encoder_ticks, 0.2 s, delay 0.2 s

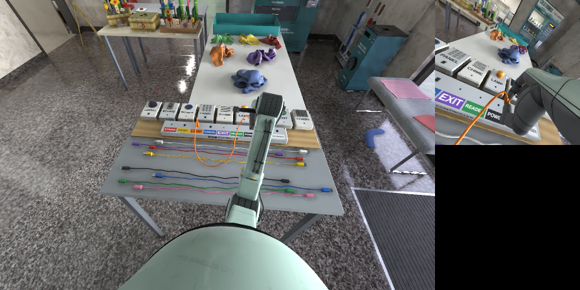R joints 12 31 108 6 -97 1, 712 -82 106, 9 7 -99, 99 -14 8, 1, tips 22 41 128, 24 68 131, 8 54 76, -14 52 67. Torso joints 503. Base. Camera 106 8 678, 63 7 -77, 11 -99 0
2179,2404,3273,2117,940,2057,1,22,41,128,24,68,131,8,54,76,-14,52,67,503,0,0,2048

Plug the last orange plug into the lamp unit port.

2212,2460,3125,2269,1030,2179,0,24,57,121,28,53,122,8,54,76,-14,51,68,503,0,0,2048
